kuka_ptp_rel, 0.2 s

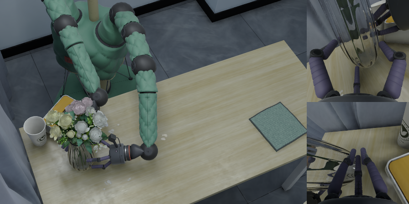R joints -43 60 41 24 97 -58 93, 711 229 83, 84 -22 -49, -21 -98 8, 18. L joints 32 60 4 46 64 85 69, 713 326 80, 42 -90 -14, -89 -44 16, 102. Torso joints 36. Camera 1367 752 1681, -53 -15 -84, -35 93 6

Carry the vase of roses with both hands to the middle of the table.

R: PTP_REL {A1 -0.28, A2 -0.78, A3 -0.53, A4 0.41, A5 0.68, A6 -0.36, A7 -1.00}
R: GRIP(19.1)
L: PTP_REL {A1 -0.28, A2 -1.22, A3 -0.06, A4 0.65, A5 0.04, A6 0.05, A7 0.67}
